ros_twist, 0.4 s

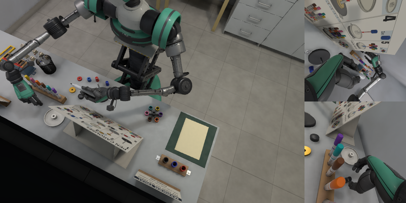R 627 -297 74, 0 1 -100, 46 89 0, 35, tips 15 22 125, 23 71 125, 7 72 125, -10 41 66, -21 39 59. L 496 -23 222, 11 -97 22, -30 18 94, 11, tips 15 -34 124, 23 -60 125, 6 -61 125, -10 -42 57, -22 -41 52. Base. Camera 773 451 1072, -42 -15 -90, -47 88 7

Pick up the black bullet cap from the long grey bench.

right_twist: {linear: {x: 0.001, y: -0.003, z: -0.016}, angular: {x: 0.00, y: 0.00, z: 0.00}}
right_gripper: {position: 0.035}
right_thumb: {thumb_x: 0.000, thumb_y: 0.000, thumb_z: 0.000}
right_index: {index_x: 0.000, index_y: 0.000, index_z: 0.000}
right_middle: {middle_x: 0.000, middle_y: 0.000, middle_z: 0.000}
right_ring: {ring_x: 0.000, ring_y: 0.000, ring_z: 0.000}
right_little: {little_x: 0.000, little_y: 0.000, little_z: 0.000}
left_twist: {linear: {x: 0.000, y: 0.000, z: 0.000}, angular: {x: 0.00, y: 0.00, z: 0.00}}
left_gripper: {position: 0.000}
left_thumb: {thumb_x: 0.000, thumb_y: 0.000, thumb_z: 0.000}
left_index: {index_x: 0.000, index_y: 0.000, index_z: 0.000}
left_middle: {middle_x: 0.000, middle_y: 0.000, middle_z: 0.000}
left_ring: {ring_x: 0.000, ring_y: 0.000, ring_z: 0.000}
left_little: {little_x: 0.000, little_y: 0.000, little_z: 0.000}
cmd_vel: {linear: {x: 0.000, y: 0.000}, angular: {z: 0.000}}
